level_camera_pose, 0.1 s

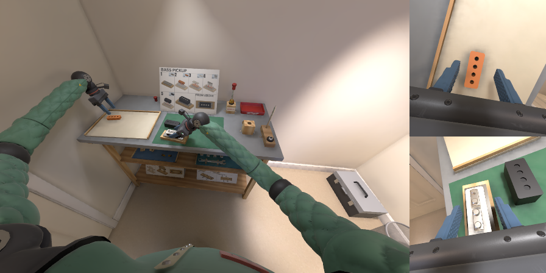R -179 557 580, -78 59 21, 26 0 96, 60. L -618 522 758, 29 96 2, 6 0 -100, 62. Base. Camera 604, 0 71 70, 100 0 0
R455639395422559521526500596060 L345630439529596502506500400062 B500500500

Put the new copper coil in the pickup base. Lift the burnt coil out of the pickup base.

L345631440529596502506500400062
